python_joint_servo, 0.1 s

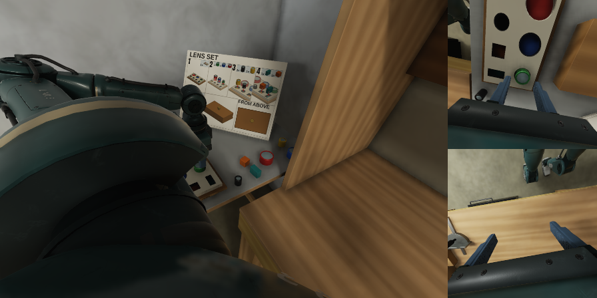R joints 124 70 -112 138 -75 89 -114, 297 -251 1071, 0 -1 -100, 0 100 -1, 110. L joints 85 110 -104 121 82 -73 8, 245 485 922, 0 0 -100, 7 100 0, 48. Torso joints 442. Base. Head 57 43. Camera 74 70 1376, 40 62 -68, 84 -54 0
right.servo_j([2.169, 1.223, -1.957, 2.410, -1.309, 1.555, -1.996])
right.gripper.move(0.110)
left.servo_j([1.481, 1.921, -1.814, 2.117, 1.425, -1.280, 0.148])
left.gripper.move(0.048)
torso.move(0.442)
base.move(0.000, 0.000, 0.000)
head.move(1.000, 0.750)

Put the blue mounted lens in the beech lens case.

right.servo_j([2.168, 1.222, -1.958, 2.408, -1.309, 1.555, -1.997])
left.servo_j([1.487, 1.874, -1.781, 2.093, 1.456, -1.293, 0.085])
head.move(0.999, 0.750)
